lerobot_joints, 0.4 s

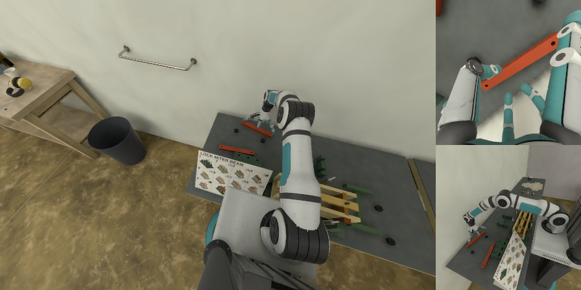R joints -8 71 57 1 53 23, 745 103 98, -1 1 -100, 97 -26 -1, 51, tips 0 -34 147, 112 -36 130, 20 27 146, -20 27 147, -113 -37 129. Torso joints 820. Base. Camera 8 207 949, 48 14 -86, 29 -96 0
{"j1.pos": -8.3, "j2.pos": 70.8, "j3.pos": 56.6, "j4.pos": 0.5, "j5.pos": 52.7, "j6.pos": 23.1, "grip.pos": 32, "thumb_x.pos": 0.0, "thumb_y.pos": -34.0, "thumb_z.pos": 146.8, "index_x.pos": 112.0, "index_y.pos": -36.2, "index_z.pos": 130.0, "middle_x.pos": 19.6, "middle_y.pos": 26.8, "middle_z.pos": 146.3, "ring_x.pos": -19.8, "ring_y.pos": 27.4, "ring_z.pos": 146.8, "little_x.pos": -112.8, "little_y.pos": -36.8, "little_z.pos": 128.7, "t1.pos": 819.7, "forward.pos": 0.0, "left.pos": 0.0, "turn_left.pos": 0.0}

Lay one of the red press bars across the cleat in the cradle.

{"j1.pos": -9.3, "j2.pos": 80.1, "j3.pos": 45.5, "j4.pos": 0.1, "j5.pos": 54.4, "j6.pos": 24.6, "grip.pos": 33, "thumb_x.pos": 0.0, "thumb_y.pos": -34.1, "thumb_z.pos": 147.0, "index_x.pos": 114.0, "index_y.pos": -36.7, "index_z.pos": 128.1, "middle_x.pos": 20.3, "middle_y.pos": 27.4, "middle_z.pos": 146.6, "ring_x.pos": -20.1, "ring_y.pos": 27.6, "ring_z.pos": 146.9, "little_x.pos": -112.6, "little_y.pos": -37.2, "little_z.pos": 128.8, "t1.pos": 819.8, "forward.pos": -0.1, "left.pos": -0.1, "turn_left.pos": 0.0}
